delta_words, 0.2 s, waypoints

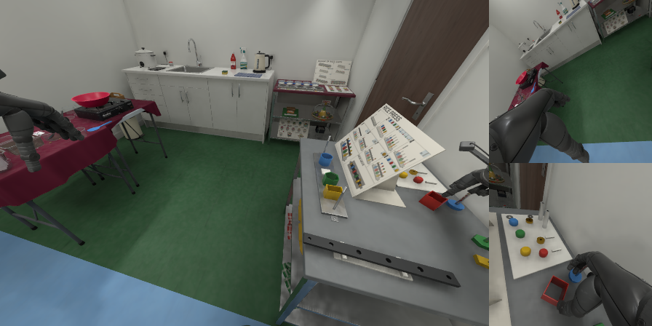R 749 435 397, -9 98 19, 90 0 43, 63, tips 15 8 124, 24 86 125, 6 86 125, -10 40 66, -21 40 59. L -410 202 301, 0 100 0, 10 0 -100, 96, tips 15 12 123, 21 -106 124, 4 -106 125, -13 -107 122, -28 -104 102. Base. Head -6 33. Camera 527, 1 62 78, 100 -1 0

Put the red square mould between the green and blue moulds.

R left 4 down 23 away 13 tipaway 0 open 1t500500500i500500500m500500500r500500499l500500500 L left 1 tipaway 0 B500499500
